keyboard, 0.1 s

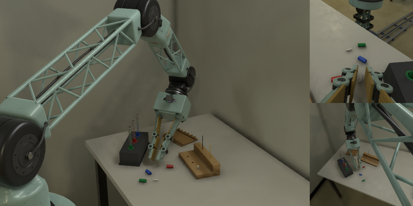R -17 853 1566, -32 67 -67, -90 0 43, 17. Base. Camera 895, -1 38 92, 100 3 0

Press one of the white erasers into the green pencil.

> f4 w1
